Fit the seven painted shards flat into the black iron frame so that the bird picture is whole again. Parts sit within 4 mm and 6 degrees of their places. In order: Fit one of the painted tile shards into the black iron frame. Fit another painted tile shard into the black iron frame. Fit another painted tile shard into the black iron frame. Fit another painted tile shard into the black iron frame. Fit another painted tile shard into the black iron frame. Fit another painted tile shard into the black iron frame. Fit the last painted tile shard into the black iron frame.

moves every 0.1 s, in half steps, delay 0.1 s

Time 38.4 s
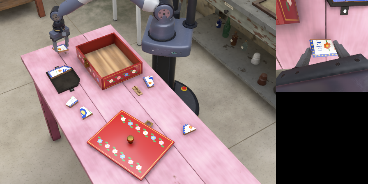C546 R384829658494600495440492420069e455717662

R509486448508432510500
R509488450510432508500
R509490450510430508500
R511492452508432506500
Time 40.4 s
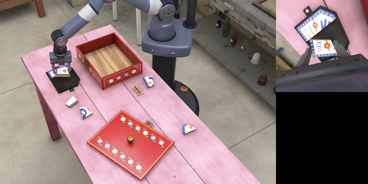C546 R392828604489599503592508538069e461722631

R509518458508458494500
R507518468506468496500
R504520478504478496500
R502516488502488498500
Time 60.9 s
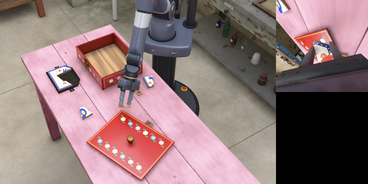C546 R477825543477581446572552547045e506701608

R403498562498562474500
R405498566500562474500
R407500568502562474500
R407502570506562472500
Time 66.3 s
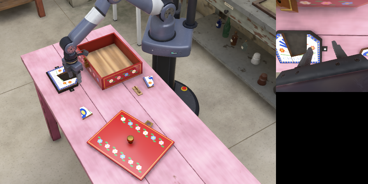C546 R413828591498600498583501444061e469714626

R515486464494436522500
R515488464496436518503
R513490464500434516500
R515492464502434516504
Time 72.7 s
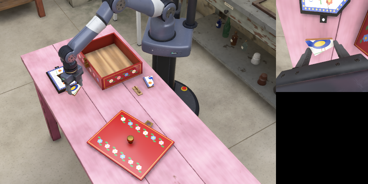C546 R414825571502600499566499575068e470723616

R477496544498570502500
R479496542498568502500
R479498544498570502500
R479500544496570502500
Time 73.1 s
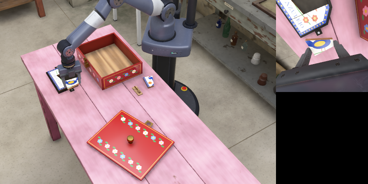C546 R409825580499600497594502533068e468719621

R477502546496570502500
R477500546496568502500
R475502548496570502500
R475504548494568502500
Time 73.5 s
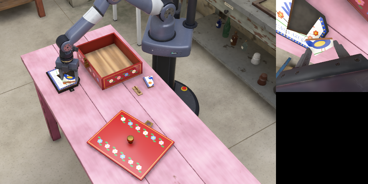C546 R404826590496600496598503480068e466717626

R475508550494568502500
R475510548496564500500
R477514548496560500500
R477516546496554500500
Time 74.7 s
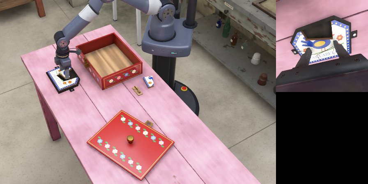C546 R394835609491600495550500414068e459721636

hold
R502502502
R502506502
R500510500
R496512496
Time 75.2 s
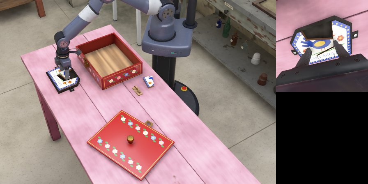C546 R394836609491600495550500414068e459721636

R488510492
R482504490
R486502492
hold
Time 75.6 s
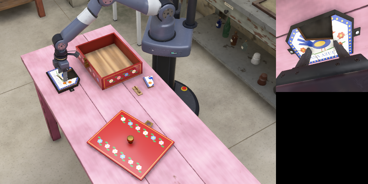C546 R391838607492600495550500414068e457725635

hold
hold
R502500500500500500514
R502500500500500500507
hold
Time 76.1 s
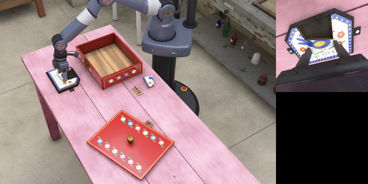C546 R391838607492600495550500414072e457726635

hold
hold
hold
R502486500498500502500
R506470500498498504500
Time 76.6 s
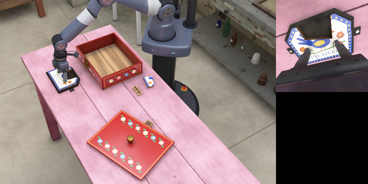C546 R391838607492600495550500414075e457726635

R516450500498492508500
R532438499496482514503
R548430497496474518500
R566428497496468522504
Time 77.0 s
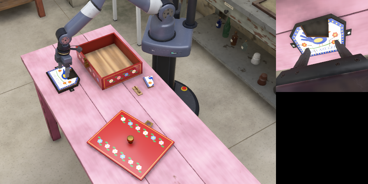C546 R396827607484598492558502419079e462716636

R580432495498460524500
R592436494500452526500
R598446492504448526500
R604452492506444526504
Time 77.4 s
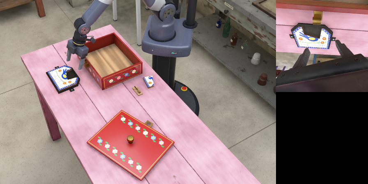C546 R416811605468593482582517445080e484693641

R608458492508440524500
R610462494510438524500
R606470492514438522500
R602476492516438522504
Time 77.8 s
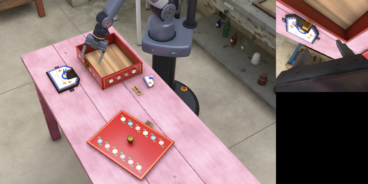C546 R437804604462589473592534483084e498684645

R600482492516438520500
R600486492516438518500
R598490490516438516500
R598494490516438516505
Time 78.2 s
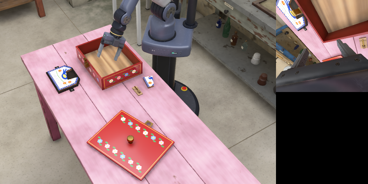C546 R459800602463587466583547531088e513678651

R596500490516438514500
R596506490518436512500
R596510490520434510500
R596516490520436508503
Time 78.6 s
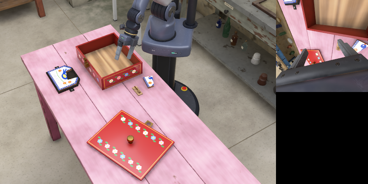C546 R479800600471588462552548570093e522676655

R592524490522438502500
R590532489524436500500
R586544489528436496500
R578554491532442493500
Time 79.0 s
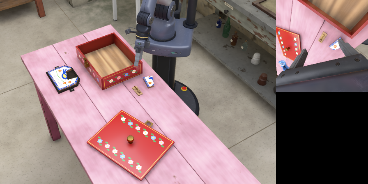C546 R499806599485593467511535593096e525676654

R564562491534450489500
R550566493532458487500
R534564495528468488500
R520556498522478490500
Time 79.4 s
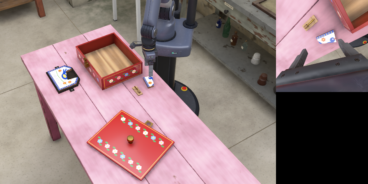C546 R512821597502599490476510597096e520683630

R510546498518484492500
R504538500514490492500
R502526500510494494500
R500516500
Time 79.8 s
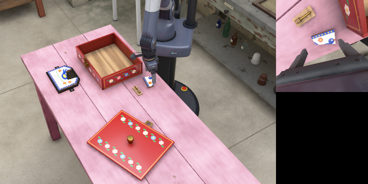C546 R513829597508600501468501595096e517689620

R500508500502500500500
hold
R500500502
hold
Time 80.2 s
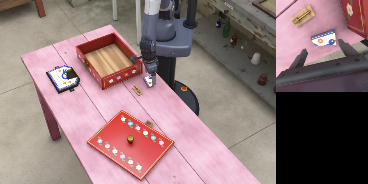C546 R514831597508600503468500595096e516691617

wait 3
R498500502
hold
R498500502
hold
hold
R498512506500498500500
R498524512
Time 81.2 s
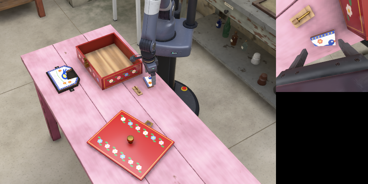C546 R513831597508600503468500595096e516691617

R498528512500498500500
R498528508500498500494
R498524504
R498518500500500500489
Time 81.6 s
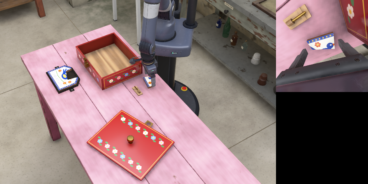C546 R513836599508600503466500594095e514695612

R500510502
hold
hold
R500500500498500500460
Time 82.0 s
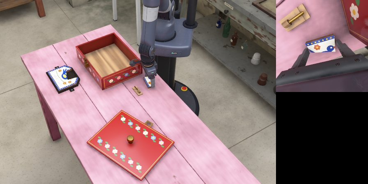C546 R513839599508600503466500594084e513697610

R500500500498500500460
R500500500500500500490
R500500500500500500490
R500500502500500500490
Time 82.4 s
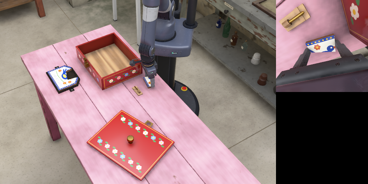C546 R513839599508600503466500594078e513697610

R500500502
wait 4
R500490502498500500500
R500478502496502502500
R500458502492506502500
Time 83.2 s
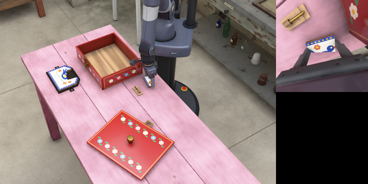C546 R513838599508600502467501594078e513697611

R498440500488510504500
R494426502486516504500
R490422504484524504500
R480420504482530504500
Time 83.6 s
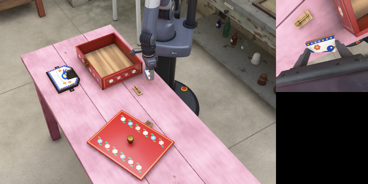C546 R512824599505600492476509597078e517687624

R470420506480538504500
R450424509480550504500
R430432511482560502500
R418448513486564498500
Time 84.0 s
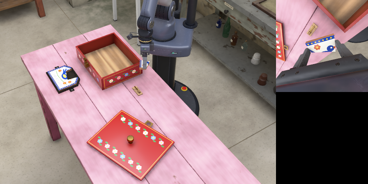C546 R504808600497597477508523597078e523677648

R410456513490568496500
R408468512492568494500
R404474512492570494500
R406482514494568492500
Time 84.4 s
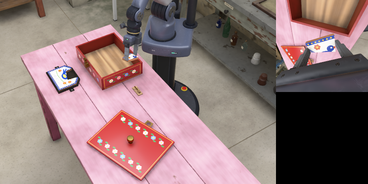C546 R485799603488595473555529578078e525676657

R404486514494568490500
R400488514494568490500
R400490514494568490500
R398494514494568490500
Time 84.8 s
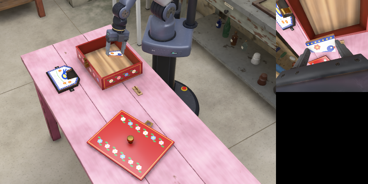C546 R464796606482595476588527539078e519676656

R394498516492568490500
R392500516492568490500
R390504516492566490500
R382512516492568490500
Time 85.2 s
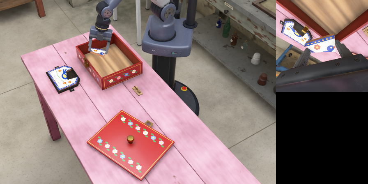C546 R441795610479596481597520489078e508679652

R382520516492568492500
R386536516492564490500
R394552516494560488500
R416574513498554488500
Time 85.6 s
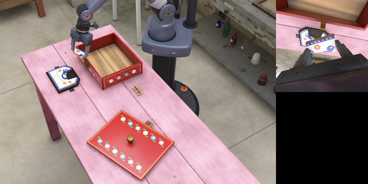C546 R416802614479597486581510443078e490688647

R442590507500546486500
R468596503502536484500
R484594502502528484500
R496578500502520488500
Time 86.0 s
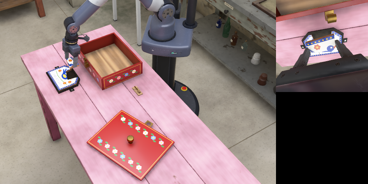C546 R404823615488599494558502418078e468706641

R500564500504514492500
R500542500502508494500
R502528500502504496500
R502514502
